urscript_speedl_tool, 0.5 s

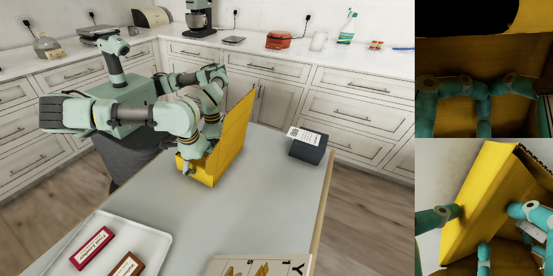R -29 479 441, 16 96 25, 51 -29 81, 66, tips 0 -40 142, 35 21 143, -37 22 145. L 36 544 547, 12 98 -17, 99 -13 -5, 4, tips 0 13 130, 7 1 125, -9 -5 129. Base. Camera 555, 0 64 76, 100 1 0

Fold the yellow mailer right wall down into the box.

speedl(in_tool([0.001, -0.024, 0.042, 0.34, 0.01, 0.01]), a=5) # right
rq_move(255) # right
set_thumb([0.000, 0.055, -0.019]) # right
set_index([-0.065, -0.037, -0.031]) # right
set_middle([0.067, -0.039, -0.035]) # right
speedl(in_tool([-0.001, -0.001, 0.000, 0.00, 0.00, 0.00]), a=5) # left
rq_move(236) # left
set_thumb([0.000, 0.000, 0.000]) # left
set_index([0.000, 0.000, 0.000]) # left
set_middle([0.000, 0.000, 0.000]) # left
set_base([0.000, -0.001, -0.002])
